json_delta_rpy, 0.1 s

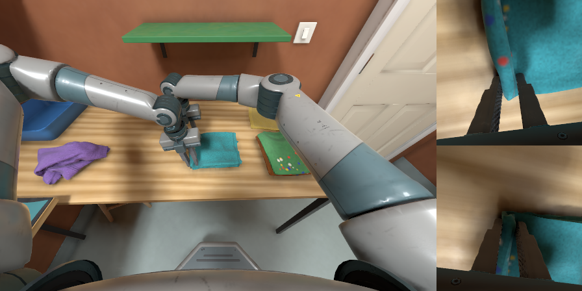R 620 119 18, 1 -14 -99, 6 -99 14, 22. L 475 108 19, 1 -14 -99, 7 -99 14, 22. Base. Head 0 49. Camera 133 2 519, 66 0 -75, 0 -100 0

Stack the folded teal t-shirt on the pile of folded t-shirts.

{"right": {"position": {"x": 0.1, "y": -0.4, "z": -0.6}, "grip": 0.14}, "left": {"position": {"x": 0.2, "y": -0.2, "z": -0.7}, "rotation": {"roll": 0.4, "pitch": -0.1, "yaw": 0.0}, "grip": 0.14}}
